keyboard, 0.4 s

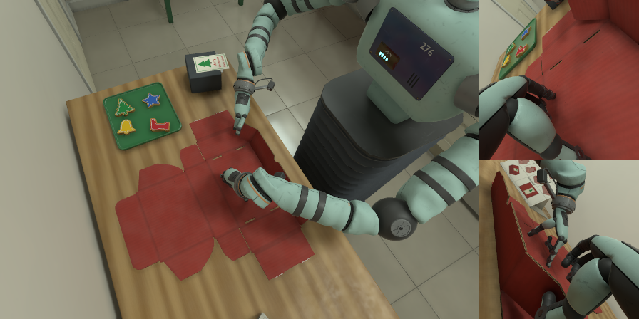R 34 698 485, -9 91 -41, -21 -42 -88, 26, tips 14 13 90, 13 66 91, 5 36 62. L 19 749 320, 0 100 -1, 70 -1 -71, 61, tips 13 10 103, 13 -91 103, 5 -36 62. Base. Camera 759, 4 87 48, 100 -5 0

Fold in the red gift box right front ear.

R> r5 s43 x1 L> x15
